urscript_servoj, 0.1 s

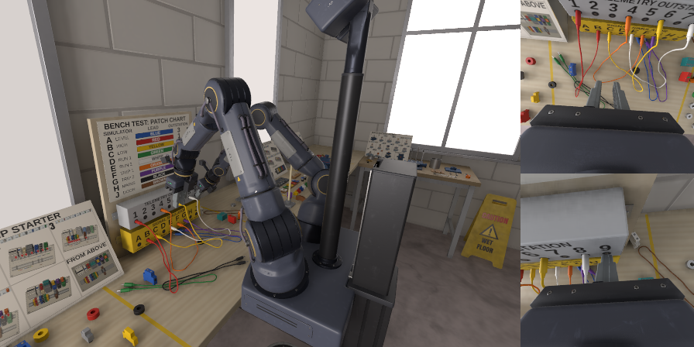R joints -25 53 -31 93 -23 0 30, 656 -165 176, 65 0 -76, 0 -100 0, 0. L joints -40 37 -25 96 -13 42 26, 519 77 261, 26 0 -97, 0 -100 0, 21. Torso joints 583. Base. Camera -167 678 679, 47 -82 -32, -86 -50 4
servoj([-0.4398, 0.9278, -0.5427, 1.6151, -0.4075, 0.0020, 0.5245]) # right
rq_move(255) # right
servoj([-0.6950, 0.6448, -0.4405, 1.6805, -0.2272, 0.7323, 0.4617]) # left
rq_move(207) # left
set_torso([0.583])
set_base([0.000, 0.000, 0.0000])

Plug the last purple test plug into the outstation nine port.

servoj([-0.4514, 0.9266, -0.5558, 1.6306, -0.4032, -0.0120, 0.5280]) # right
servoj([-0.6980, 0.6419, -0.4418, 1.6842, -0.2283, 0.7309, 0.4634]) # left
